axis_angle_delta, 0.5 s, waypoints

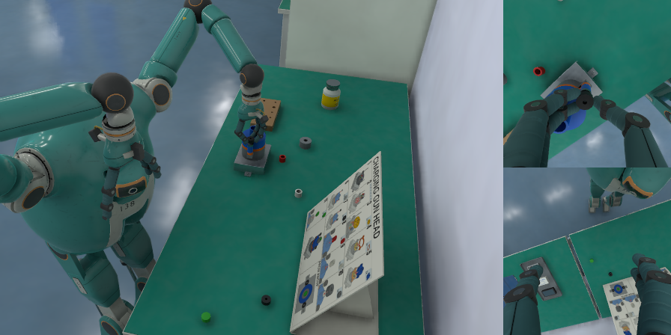R 322 -187 395, 1 0 -100, 0 100 0, 126, tips 0 -75 146, 12 74 147, -12 74 147. L 290 409 142, 0 0 -100, -48 -88 0, 16, tips 0 16 146, 12 -17 147, -12 -17 146. Base. Camera 867 -711 1067, -35 69 -64, 88 47 3

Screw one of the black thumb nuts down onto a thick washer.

right position: 0.0 0.0 0.0
left position: 0.0 0.0 0.0; rotation: 0.00 0.00 -1.00 7.5; gripper: 0.0; thumb: 0.0 -2.3 -1.2; index: 0.0 2.0 -0.8; middle: 0.0 1.8 -0.7
base: 0.0 0.0 0.0
